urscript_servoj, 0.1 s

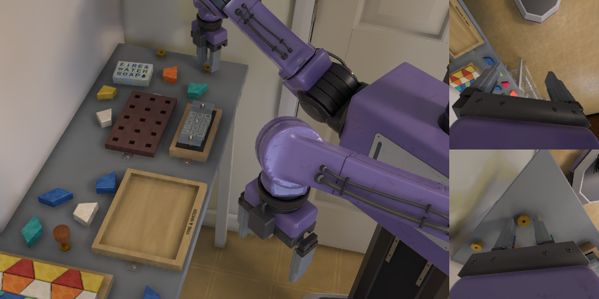R joints 152 53 -102 90 65 -63 -116, -41 -717 31, -1 0 -100, -1 100 0, 38. L joints 132 5 76 82 99 108 -143, 419 -68 279, 0 0 -100, 0 100 0, 94. Torso joints 727. Camera 821 213 973, -50 -49 -71, -73 68 5
servoj([2.6534, 0.9211, -1.7825, 1.5678, 1.1399, -1.0999, -2.0289]) # right
rq_move(151) # right
servoj([2.3117, 0.0856, 1.3336, 1.4254, 1.7195, 1.8837, -2.5017]) # left
rq_move(0) # left
set_torso([0.727])

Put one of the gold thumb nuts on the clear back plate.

servoj([2.6534, 0.9440, -1.7671, 1.5618, 1.1381, -1.0721, -2.0410]) # right
